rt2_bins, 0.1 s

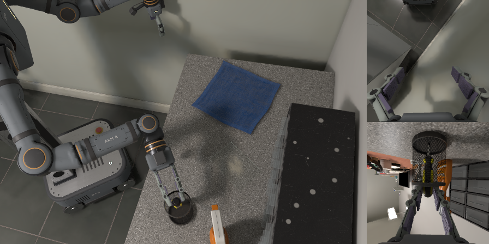R 390 -710 985, -5 -93 -35, 100 -6 0, 26. L 623 75 873, 0 0 -100, 0 100 0, 106. Camera 384 -1047 1949, 12 50 -86, 91 -40 -11

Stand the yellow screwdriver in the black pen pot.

0 128 128 128 128 128 128 164 128 128 128 128 128 128 0
